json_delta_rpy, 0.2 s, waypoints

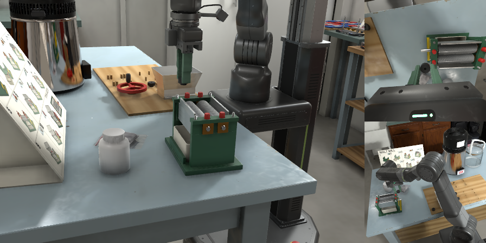R 458 343 995, 0 -1 -100, 5 100 -1, 26. Base. Camera 823 1241 1256, -35 -86 -36, -93 37 3

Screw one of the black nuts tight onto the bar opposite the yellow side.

{"arm": {"position": {"x": 12.4, "y": 49.8, "z": 13.1}, "rotation": {"roll": 0.2, "pitch": -0.4, "yaw": 11.5}, "grip": 0.00}, "base": {"forward": 0.1, "left": 0.0, "turn_left": 0.0}}
